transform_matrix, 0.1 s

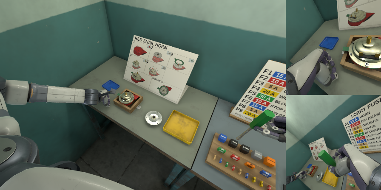R 475 -220 261, 8 95 -31, 100 -8 0, 11, tips 15 28 124, 15 64 125, 7 45 63, -10 43 56, -22 42 51. L 510 433 -3, 12 -17 -98, -81 -58 -1, 0, tips 17 -34 107, 19 -54 107, 7 -44 66, -10 -42 59, -22 -40 53. Base. Head 24 48. Camera 122 32 645, 61 27 -74, 41 -91 0
right matrix: 0.028 0.997 0.077 0.475 0.308 -0.082 0.948 -0.220 0.951 -0.003 -0.310 0.261; gripper: 0.011; thumb: 0.015 0.028 0.124; index: 0.015 0.064 0.125; middle: 0.007 0.045 0.063; ring: -0.010 0.043 0.056; little: -0.022 0.042 0.051
left matrix: 0.568 -0.814 0.124 0.510 -0.797 -0.581 -0.165 0.433 0.207 -0.005 -0.978 -0.003; gripper: 0.000; thumb: 0.017 -0.034 0.107; index: 0.019 -0.054 0.107; middle: 0.007 -0.044 0.066; ring: -0.010 -0.042 0.059; little: -0.022 -0.040 0.053
base: 0.000 0.000 0.000
head: 0.420 0.838

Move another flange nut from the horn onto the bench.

right matrix: 0.028 0.997 0.077 0.474 0.308 -0.082 0.948 -0.220 0.951 -0.003 -0.310 0.261; gripper: 0.000; thumb: 0.016 0.040 0.120; index: 0.017 0.052 0.122; little: -0.022 0.042 0.050
left matrix: 0.568 -0.813 0.124 0.510 -0.797 -0.582 -0.165 0.433 0.207 -0.005 -0.978 -0.003; gripper: 0.005; thumb: 0.017 -0.032 0.107; index: 0.018 -0.061 0.107; middle: 0.007 -0.043 0.070; ring: -0.010 -0.042 0.062; little: -0.021 -0.039 0.056
head: 0.418 0.837
